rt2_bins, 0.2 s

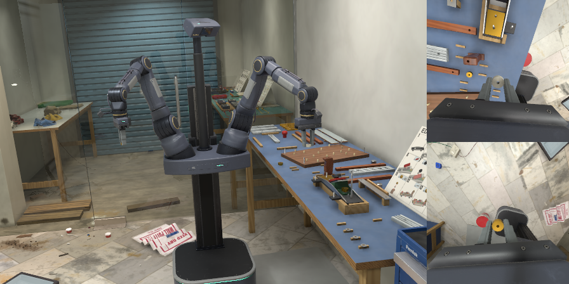R 298 -403 1072, 1 0 -100, -94 -34 -1, 25. L 454 438 1028, 0 0 -100, 11 -99 0, 26. Base. Camera 2184 -158 1499, -97 9 -24, 11 99 -6

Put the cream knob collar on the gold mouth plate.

0 128 128 128 128 128 128 255 165 139 116 127 128 119 255 128 128 128
